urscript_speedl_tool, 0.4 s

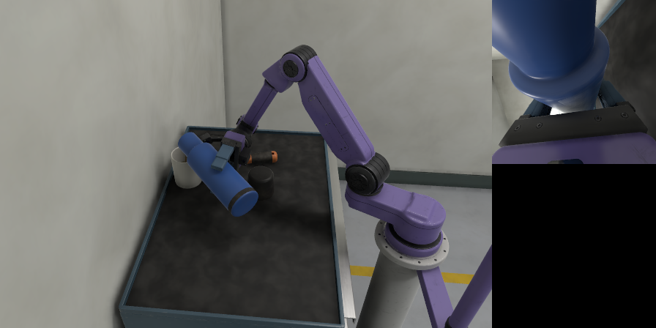R -71 633 733, -33 8 -94, -9 99 11, 78. Camera 759, 0 63 78, 100 1 0

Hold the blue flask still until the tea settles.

speedl(in_tool([-0.005, 0.046, -0.005, -0.34, 0.00, -0.51]), a=5)
rq_move(71)
